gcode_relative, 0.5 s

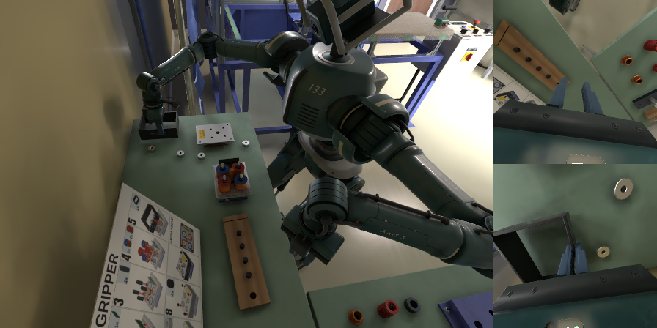R 518 -331 54, 0 2 -100, 27 96 2, 5. L 322 371 180, 0 0 -100, -39 92 0, 29. Base. Camera 554 527 728, -31 -61 -73, -91 41 4

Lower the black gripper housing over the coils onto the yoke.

T1 G91 G1 X-24.4 Y75.5 Z62.6 A-0.6 B0.5 C-23.7 S0.0
